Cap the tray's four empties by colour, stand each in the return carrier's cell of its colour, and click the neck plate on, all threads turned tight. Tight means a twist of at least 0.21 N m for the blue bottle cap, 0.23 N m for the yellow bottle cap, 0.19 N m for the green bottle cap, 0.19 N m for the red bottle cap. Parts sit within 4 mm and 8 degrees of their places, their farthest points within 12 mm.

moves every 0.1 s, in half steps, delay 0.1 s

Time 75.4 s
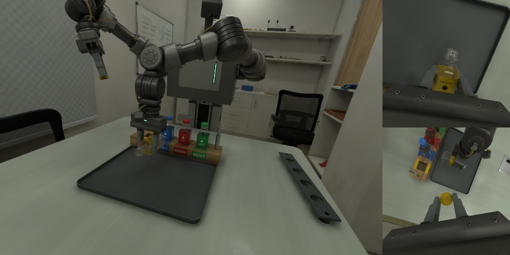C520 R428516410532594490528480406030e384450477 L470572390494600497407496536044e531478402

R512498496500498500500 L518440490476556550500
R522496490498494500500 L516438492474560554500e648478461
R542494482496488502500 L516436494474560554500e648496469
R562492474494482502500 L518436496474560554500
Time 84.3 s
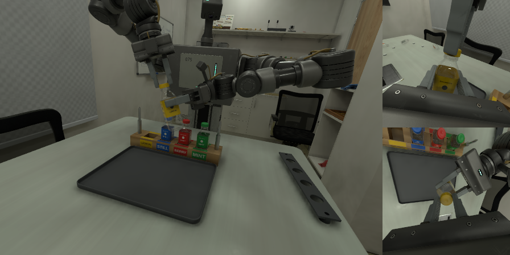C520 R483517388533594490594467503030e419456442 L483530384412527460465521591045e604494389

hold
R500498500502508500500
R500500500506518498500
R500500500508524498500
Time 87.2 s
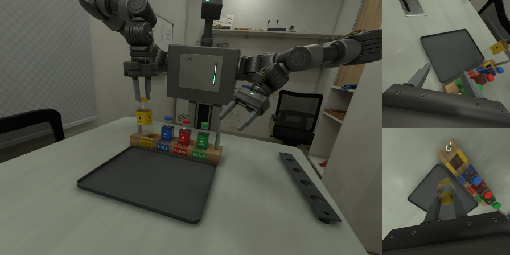C520 R459536418505600499572497569030e406450454 L540544392439573470440482578076e642475414

R513516578 L642558499544456460500e524510520
R520512576 L642556501542456460500e518514514
R518508562502500500500 L640558501536460462500
R514506544 L636560501530462464500
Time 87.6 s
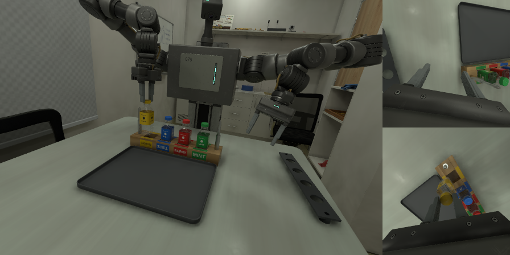C520 R460539433500600499563501577030e405449455 L568556392466592483417479551076e648478419

R508504524 L634564501524468468500
R506502512 L630564499518472470500
L616558499514476476500e520522518
L598548501512480480500
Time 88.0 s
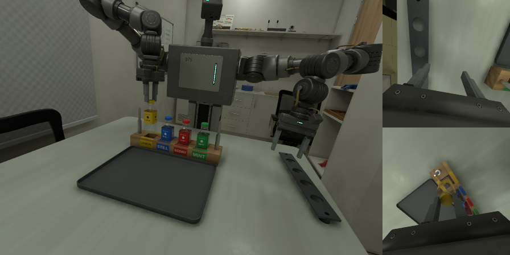C520 R462540440500600500563500577030e405449455 L593567392488599494405490529076e653483423

L570532500508486484500
L544520500504492490500
L522510500502496494500
L512506500
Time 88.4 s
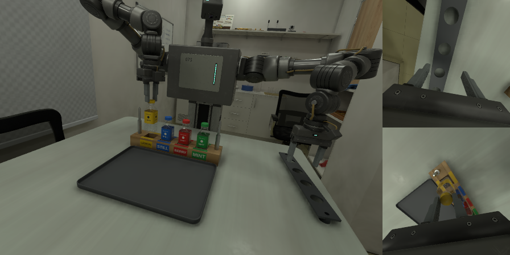C520 R462540440500600500563500577030e406449455 L608575392499600500402499519076e655486425

L504502500500498498500
hold
hold
hold
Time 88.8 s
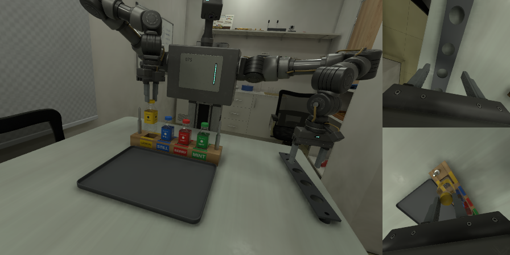C520 R462540440500600500563500577030e406449455 L609576392500600500402500517076e655486425

R502508502 L502508498
R504520502502502500500 L504518496
R504534502 L504536496
R502544500 L504548494e498526492
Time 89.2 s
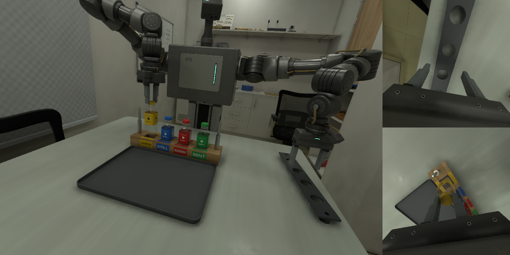C520 R462543440500600500564499577030e406450454 L610578391500600500402500517076e655487425

R500550500 L502556496e500534492
R500550500 L502554498e500536494
R500544500 L500544500
R500534500500500500520 L500530500500500500460
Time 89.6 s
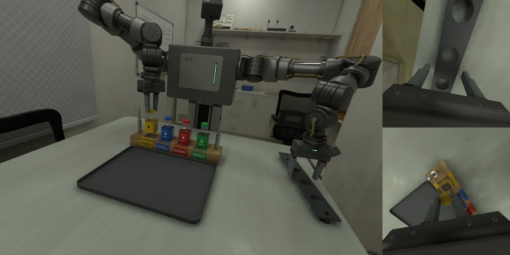C520 R462552440500600501564499577030e407457449 L610588391500600500402500517076e654492423

R498518500 L500514500500500500460
L500506502500500500460
L500500500498500500460
L500498500498500500460
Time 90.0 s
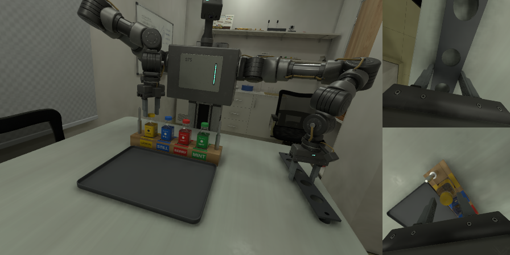C520 R462556440500600501564499577050e407460447 L610591391500600500402500517056e654494422

L500498500500500500490
R500498500 L500496500500500500490
R500488500 L498486500500500500490
R500474502 L498470500
